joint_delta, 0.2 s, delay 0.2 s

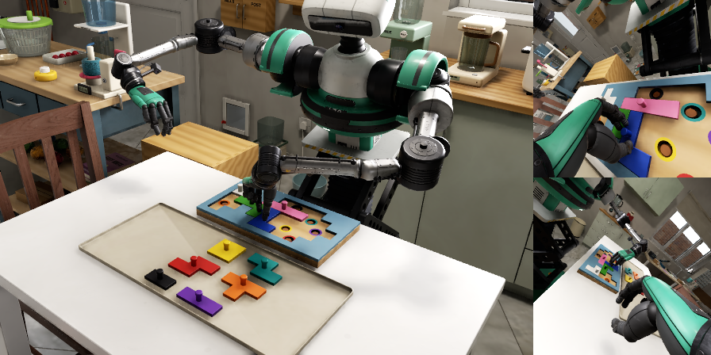R joints 66 102 -62 94 150 -82 -94, 384 -427 163, 5 27 -96, 18 95 27, 26, tips 15 26 124, 23 67 125, 7 67 125, -9 40 66, -21 39 59. L joints 85 22 -84 87 112 -78 -79, 420 -48 45, -1 -4 -100, 74 67 -4, 25, tips 15 -27 125, 24 -67 125, 6 -67 126, -10 -40 66, -21 -39 59. Torso joints 173. Base. Camera 1394 571 737, -75 -47 -46, -55 84 3

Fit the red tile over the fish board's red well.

R500500500500500500500501t500500500i500500500m500500500r500500500l501500500 L533496520474518500547501t500500500i500500500m500500500r500500500l500500500 B500500500
